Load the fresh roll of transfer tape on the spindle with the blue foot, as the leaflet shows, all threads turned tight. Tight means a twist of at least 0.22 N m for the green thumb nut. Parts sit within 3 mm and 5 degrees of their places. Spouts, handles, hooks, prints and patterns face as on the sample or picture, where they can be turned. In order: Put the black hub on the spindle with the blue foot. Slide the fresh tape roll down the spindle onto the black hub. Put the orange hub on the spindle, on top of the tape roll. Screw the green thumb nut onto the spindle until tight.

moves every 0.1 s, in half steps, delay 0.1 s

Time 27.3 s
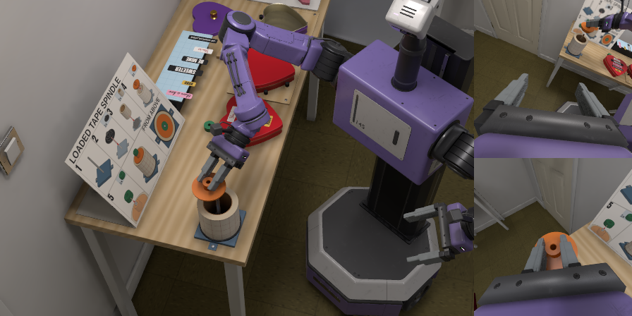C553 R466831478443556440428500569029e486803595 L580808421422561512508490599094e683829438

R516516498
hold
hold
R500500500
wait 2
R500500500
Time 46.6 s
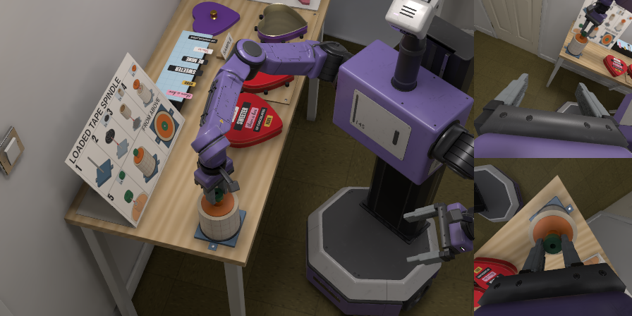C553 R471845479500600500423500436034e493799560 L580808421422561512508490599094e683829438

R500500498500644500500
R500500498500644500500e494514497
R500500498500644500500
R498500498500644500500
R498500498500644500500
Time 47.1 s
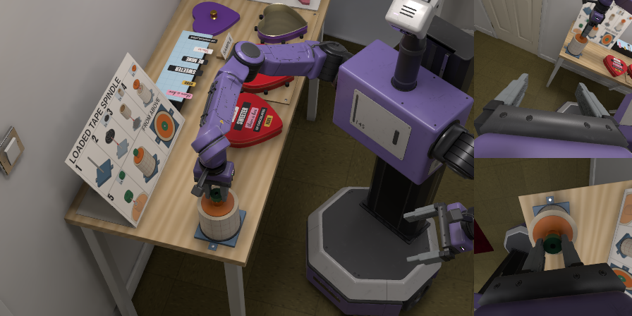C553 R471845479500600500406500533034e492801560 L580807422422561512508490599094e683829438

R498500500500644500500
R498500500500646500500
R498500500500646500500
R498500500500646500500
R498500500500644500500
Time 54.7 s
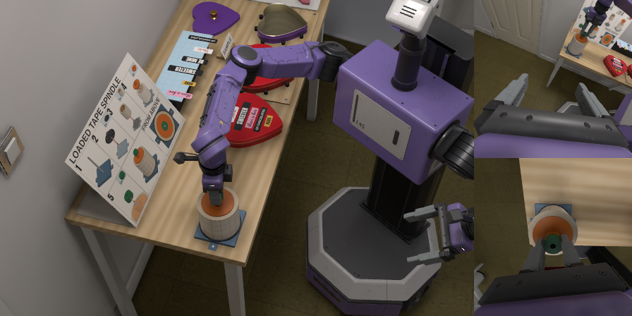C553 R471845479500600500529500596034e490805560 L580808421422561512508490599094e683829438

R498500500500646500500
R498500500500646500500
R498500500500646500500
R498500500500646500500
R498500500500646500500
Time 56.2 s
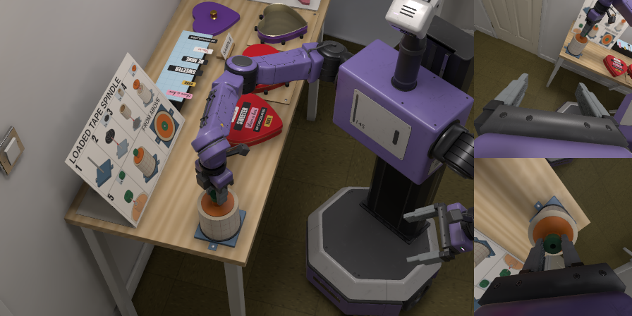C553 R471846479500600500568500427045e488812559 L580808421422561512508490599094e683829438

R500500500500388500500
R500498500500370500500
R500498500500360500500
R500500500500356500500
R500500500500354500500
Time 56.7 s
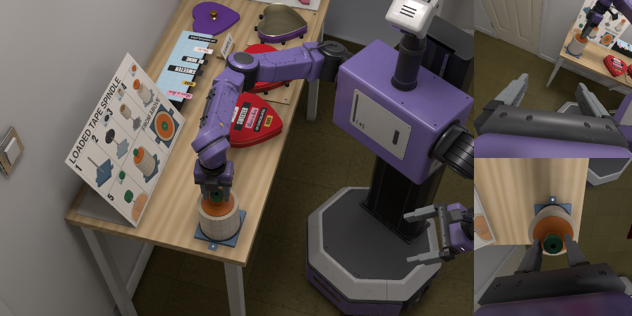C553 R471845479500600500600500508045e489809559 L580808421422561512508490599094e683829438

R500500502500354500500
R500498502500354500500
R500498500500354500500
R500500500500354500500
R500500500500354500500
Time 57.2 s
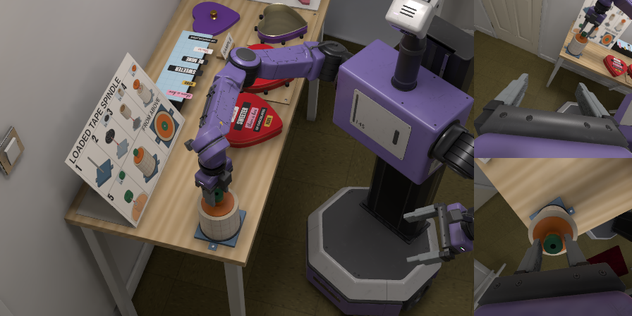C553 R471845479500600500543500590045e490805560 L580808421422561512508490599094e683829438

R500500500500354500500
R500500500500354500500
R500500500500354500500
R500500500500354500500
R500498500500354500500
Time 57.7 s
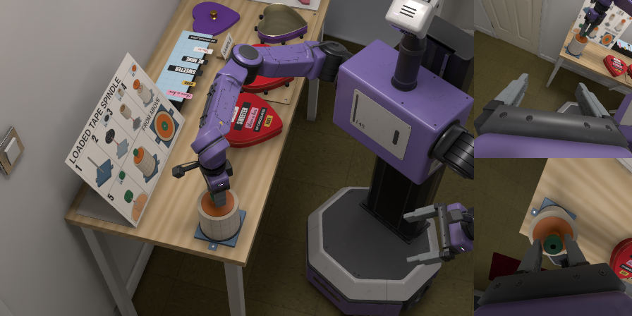C553 R471846479500600500452500588045e491803560 L580808421422561512508490599094e683829438

R500498500500354500500
R500500500500354500500
R500500500500354500500
R500500500498354500500
R500500500500356500500e500500502
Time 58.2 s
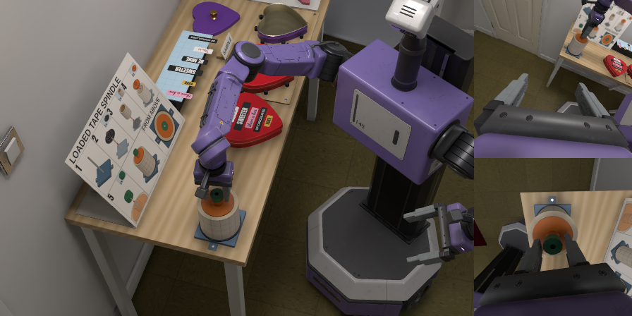C553 R471845479500600500400500492045e492800560 L580808421422561512508490599094e683829438

R500500502500356500500
R500500500500354500500
R500500500500354498500
R500500500500354500500
R500498500500354500500
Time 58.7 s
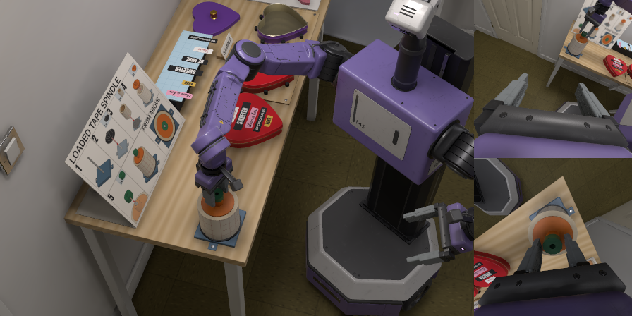C553 R471846479500600500448500415045e492800560 L580808421422561512508490599094e683829438

R500498502500362500500
R500500502500400500500
R500500500
hold
R500500500500496500460
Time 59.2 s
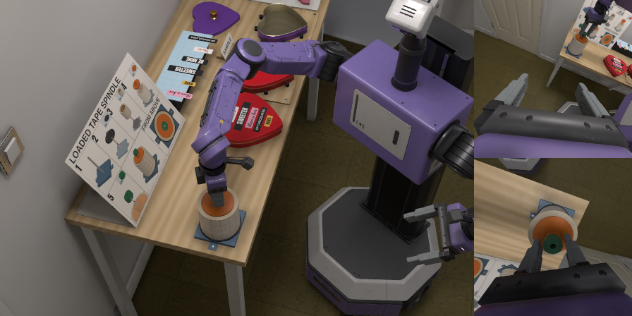C553 R471846479500600500520500402045e493799560 L580808421422561512508490599094e683829438

R500500500500500500460
R500500500500500500466
hold
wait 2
R500500500500546500500
R500500500500590500500
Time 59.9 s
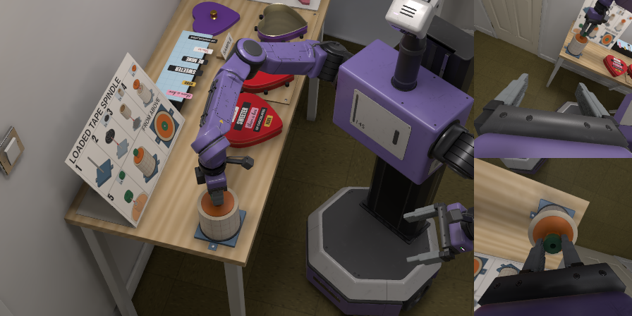C553 R471846479500600500517500401034e493799560 L580808421422561512508490599094e683829438

R500500500500626500500
R500500500500636500500
R500500500500640500500
R500500500500640500500
R500500500500640500500
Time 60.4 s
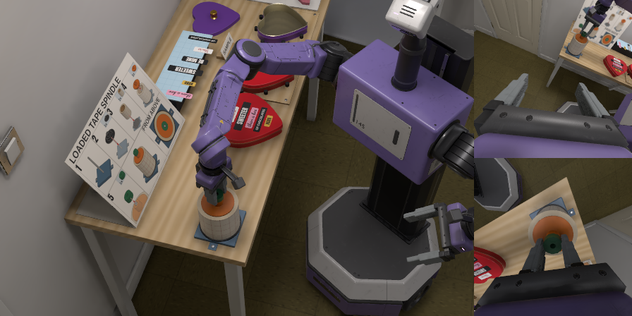C553 R471846479500600500437500422034e492799560 L580808421422561512508490599094e683829438

R500500498500640500500
R500500498500640500500
R500500498500640500500e496514498
R500500498500640500500
R500500498500640500500
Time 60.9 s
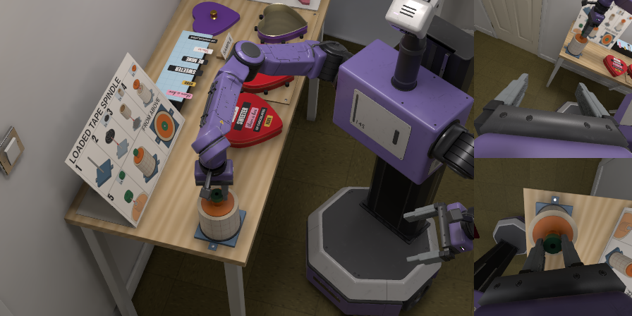C553 R471846479500600500401500511034e492801560 L580808422422561512508490599094e683829438

R498500498500640500500
R498500498500640500500
R498500500500640500500
R498500500500640500500
R498500500500640500500
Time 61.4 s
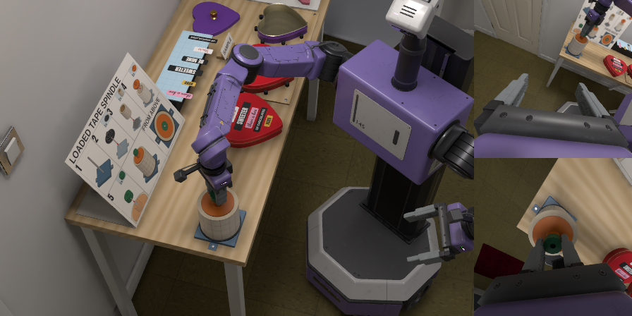C553 R471846479500600500465500594034e491804560 L580808421422561512508490599094e683829438

R498500500500640500500
R498500500500640500500
R498500500500640500500
R498500500500640500500
R498500500500640500500
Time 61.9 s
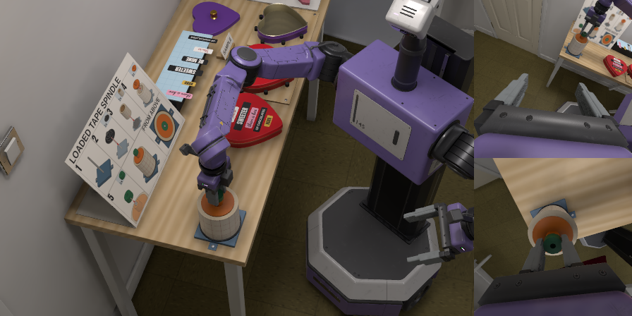C553 R471846479500600500552500586034e490805560 L580808421422561512508490599094e683829438

R498500500500640500500e494520497
R498500500500640500500
R498500500500640500500
R498500500500640500500
R500500500500640500500
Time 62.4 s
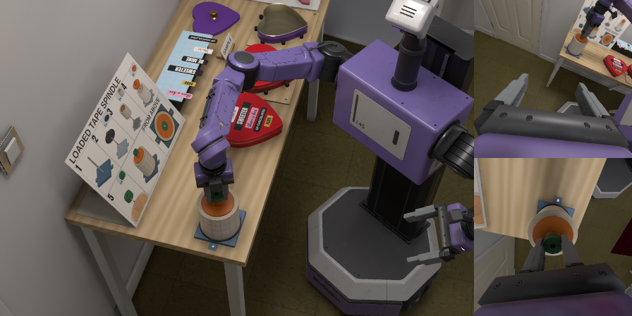C553 R471846479500600500600500502034e489809559 L580808421422561512508490599094e683829438

R500500500500632500500
R500500500500596500500
hold
R500500500500518500500
hold
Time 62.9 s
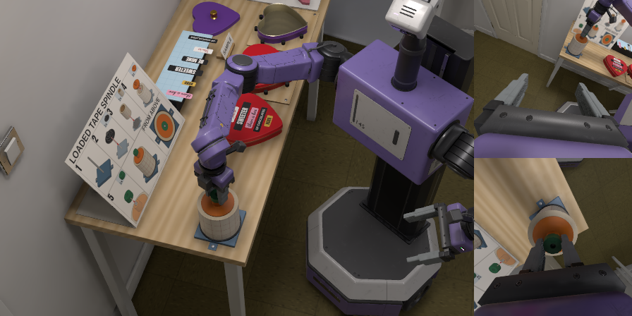C553 R471846479500600500577500436034e489812559 L580808421422561512508490599094e683829438

hold
hold
R500500500500476500511
R500500500500450500500
R500500500500410500500
R500500502500382500500
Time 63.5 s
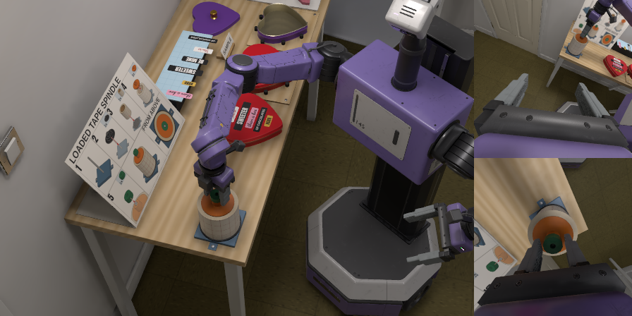C553 R471846479500600500586500448045e489811559 L580808421422561512508490599094e683829438

R500500502500364500500
R500500502500356500500
R500500500500356500500
R500500500500354500500
R500498500500354500500
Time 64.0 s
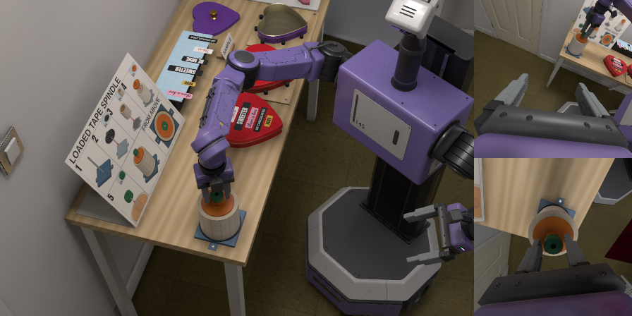C553 R471846479500600500591500541045e490807560 L580808421422561512508490599094e683829438

R500498500500354502500
R500498500500354500500
R500500500500354500500
R500500500500354500500
R500500500500354500500
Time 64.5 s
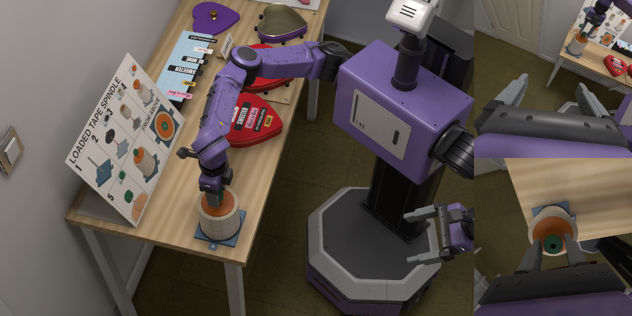C553 R471846479500600500509500600045e491804560 L580808421422561512508490599094e683829438

R500500500500354500500
R500500500500354500500
R500498500498354500500
R500500500500354500500
R500500500500354500500
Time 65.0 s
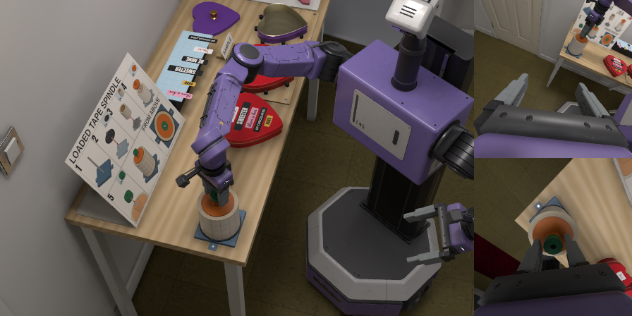C553 R471846479500600500425500566045e491802560 L580808421422561512508490599094e683829438

R500500500500354500500
R500498500500356500500
R500500502500356500500
R500500502500354500500
R500500500500354500500e500500500
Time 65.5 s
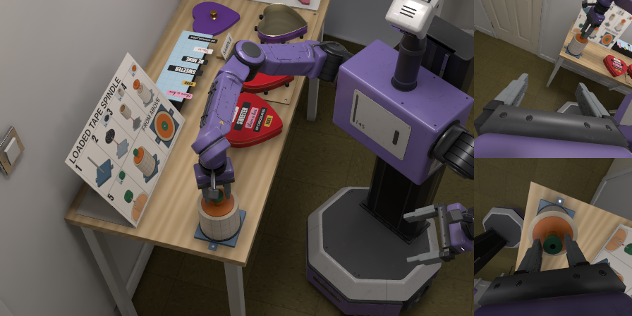C553 R471846479500600500409500459045e492800560 L580808421422561512508490599094e683829438

R500500500500354500500
R500500500500362500500
R500500500500400500500
hold
hold
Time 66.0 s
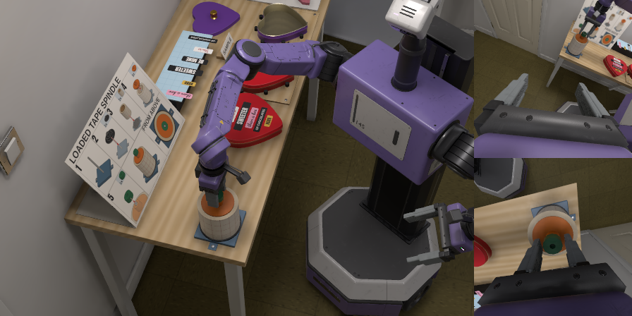C553 R471846479500600500475500403045e492799560 L580808421422561512508490599094e683829438

R500500500500496500460
R500500500500500500460
R498500500500500500466
hold
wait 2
R498500500500546500500
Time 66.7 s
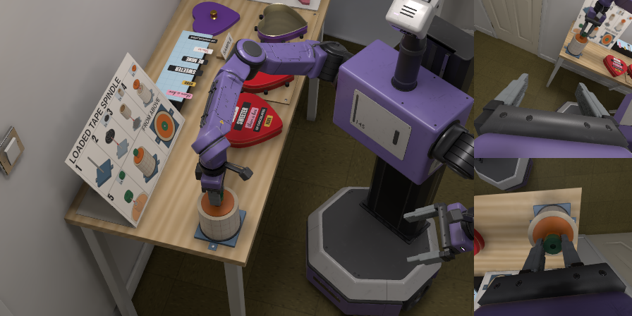C553 R471846479500600500483500402034e492799560 L580808421422561512508490599094e683829438

R498500500500592500500
R498500500500632500500
R498500500500642500500
R498500500500646500500
R500500500500644500500
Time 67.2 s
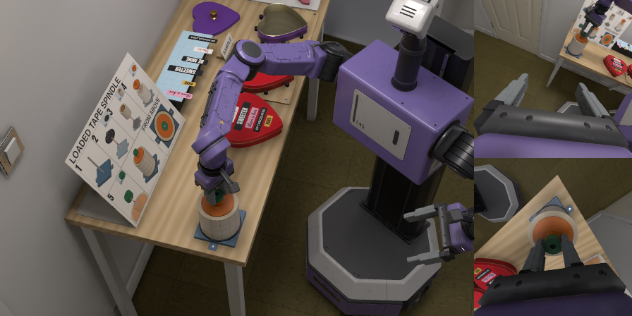C553 R471846479500600500417500444034e492800560 L580808421422561512508490599094e683829438

R500500500500646500500
R500500500500644500500
R500500500500644500500
R500500500500644500500
R500500500500644500500
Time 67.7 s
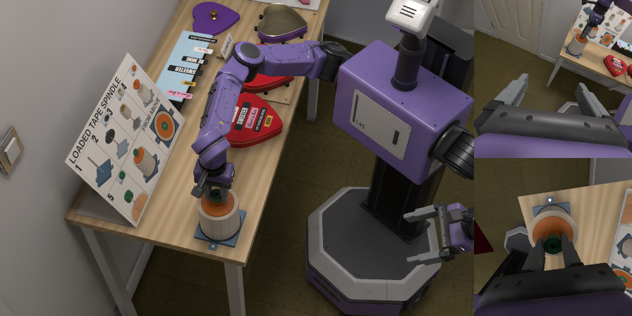C553 R471846479500600500410500543034e492802560 L580808421422561512508490599094e683829438

R500500500500644500500e494516499
R500500500500644500500
R500500500500644500500
R500500500500644500500
R500500500500644500500
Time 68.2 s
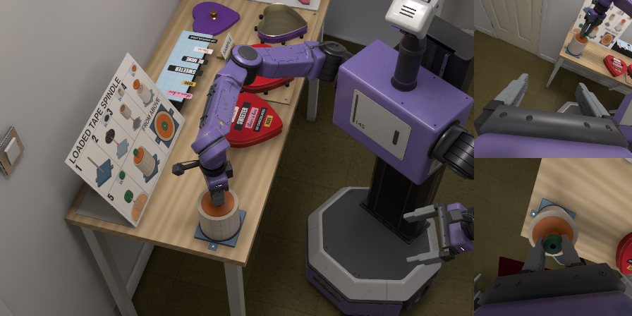C553 R471846479500600500480500598034e491804560 L580808421422561512508490599094e683829438

R500500500500644500500
R500500500500644500500
R500500500500646500500
R500500500500640500500
R500500500500608500500
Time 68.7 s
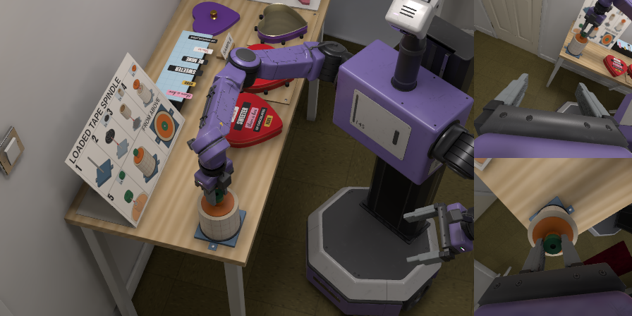C553 R471846479500600500581500559034e490807560 L580808421422561512508490599094e683829438

R500500500500572500500
R500500500500544500500
R500500500500534500500
R500500500500530500500
R500500500500530500500
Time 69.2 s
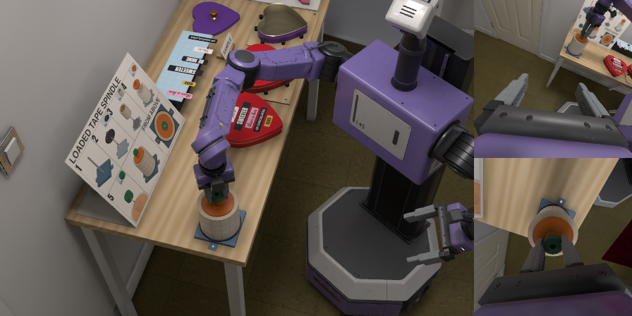C553 R471846479500600500597500524034e489808560 L580808421422561512508490599094e683829438

R500500500500530500500
R500500500500530500500
R500500500500530500500
R500500500500532500500
R500500500500532500500
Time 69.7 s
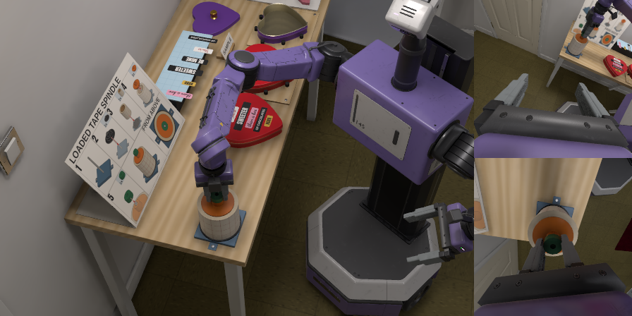C553 R471846479500600500600500504034e489808560 L580808421422561512508490599094e683829438

R500500500500532500500
R500500500500498500500
hold
hold
hold
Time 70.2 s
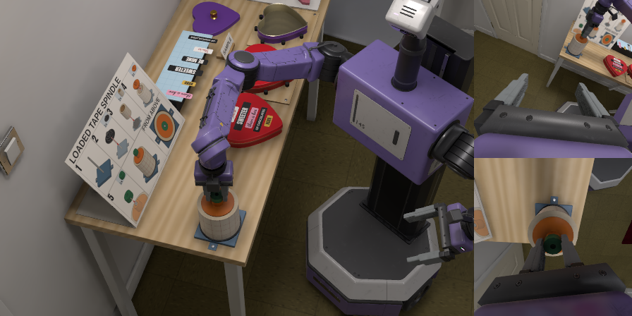C553 R471846479500600500600500496034e489809560 L580808421422561512508490599094e683829438

hold
R500500500500496500516
hold
hold
R500498500
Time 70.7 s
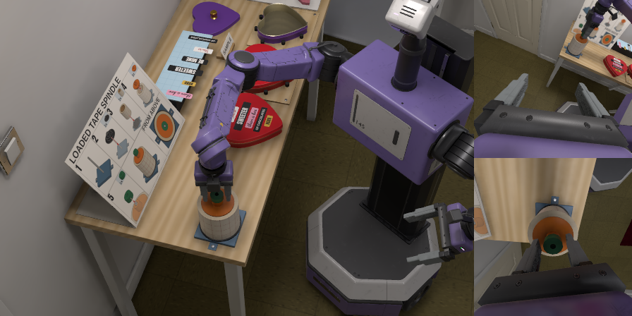C553 R471846479500600500600500498050e489809560 L580808421422561512508490599094e683829438

hold
hold
hold
R500480502500500500520
R500456504
R499426514
